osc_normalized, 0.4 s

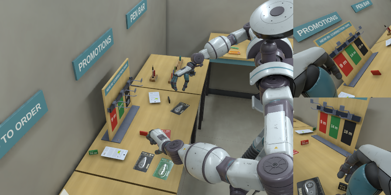R 540 -331 116, -1 39 -92, 90 40 16, 38, tips 22 30 153, 34 88 155, 9 88 154. L 548 346 187, 43 -30 -85, -65 56 -52, 40, tips 21 -16 153, 22 -100 154, 9 -54 93. Base. Camera 247 1332 1183, 26 -79 -56, -96 -29 -4

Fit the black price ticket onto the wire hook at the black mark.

[0.054, 0.014, -0.030, 0.019, 0.047, 0.009, 0.35, 0.000, 0.000, 0.000, 0.000, 0.000, 0.000, 0.000, 0.000, 0.000, 0.028, 0.031, -0.019, 0.025, -0.028, 0.064, 0.32, 0.000, 0.000, 0.000, 0.000, 0.000, 0.000, 0.000, 0.000, 0.000, 0.000, 0.000, 0.000]
